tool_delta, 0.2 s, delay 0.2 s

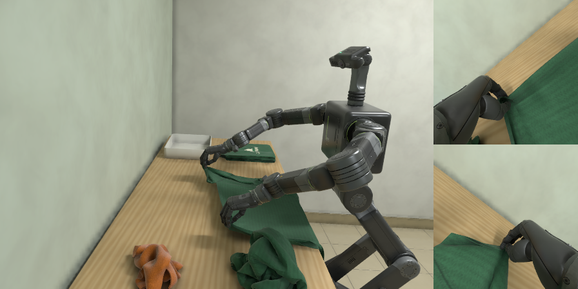R -24 588 1546, -34 94 2, -94 -34 5, 0, tips 10 57 117, 20 50 123, 3 63 128, -13 51 122, -28 53 109. L 78 616 1059, -25 97 1, 97 25 -4, 0, tips 15 -45 122, 16 -61 125, 4 -60 126, -13 -53 121, -27 -55 109. Base. Camera 678, 1 29 96, 100 -5 0

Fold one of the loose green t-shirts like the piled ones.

R500499498500500500500t510517489i500488494m502482492r500500500l500500500 L500501499500500500499t504471483i503523491m500512494r500500500 B521500500
